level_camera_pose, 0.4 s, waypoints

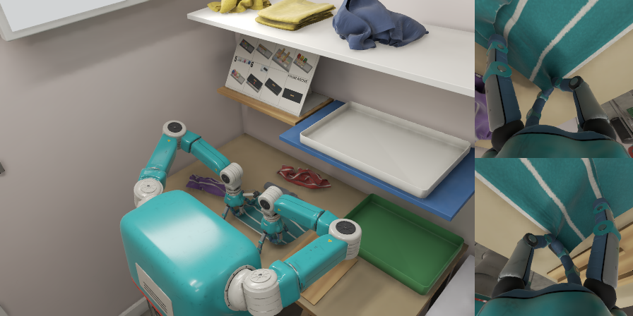R 39 1128 995, 0 100 0, 68 0 -73, 0, tips 0 -6 122, 75 0 122, 0 4 119, -75 0 122. L -99 1136 1153, 0 100 -1, 68 -1 -73, 0, tips 0 3 120, 84 0 118, 0 -9 120, -84 0 118. Base. Camera 1153, -5 59 80, 100 8 0
R510782499500600500568500427000t500500500i500500500m500500500r500500500 L475784538500600499568499427000t500500500i500500500m500500500r500500500 B500500500

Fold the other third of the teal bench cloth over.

R510782499501600500568500427000t500513491m500486491r500500499 L476782538500600499568499427000t500489492i492500503m500517489r506500503
